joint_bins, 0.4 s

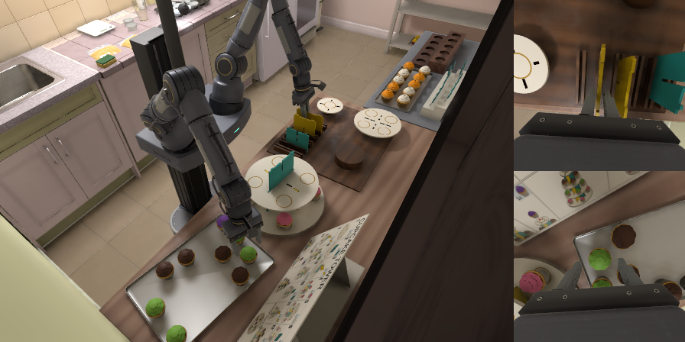R joints -5 46 -35 83 6 41 0, 560 -369 92, 16 -7 -99, -38 -92 0, 69. L joints 10 20 -6 126 -38 23 18, 383 291 93, 18 0 -98, 2 -100 1, 14. Torso joints 590. Base. Camera 920 -751 988, -42 53 -73, 81 58 -4

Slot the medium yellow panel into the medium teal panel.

128 128 128 128 128 128 128 159 125 128 127 128 126 130 131 0 128 128 128 128
